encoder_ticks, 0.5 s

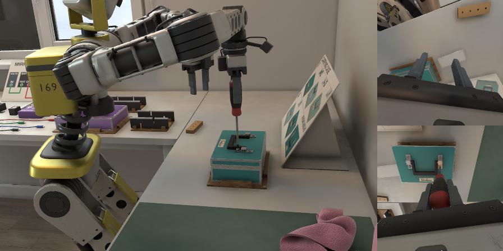R joints 108 27 -96 99 -74 90 73, 427 -74 245, 2 0 -100, -3 -100 0, 29. L joints 108 57 -100 127 101 -88 24, 340 201 201, 0 0 -100, 71 71 0, 52. Torso joints 350. Base. Camera 281 -1114 552, 1 94 -34, 100 -3 -6
3280,2354,956,3169,1201,3069,2873,29,3276,2700,909,3499,3192,1042,2322,52,350,0,0,2048

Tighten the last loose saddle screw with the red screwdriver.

3328,2336,890,3158,1242,3034,3638,0,3276,2700,909,3498,3193,1042,2321,52,350,0,0,2048
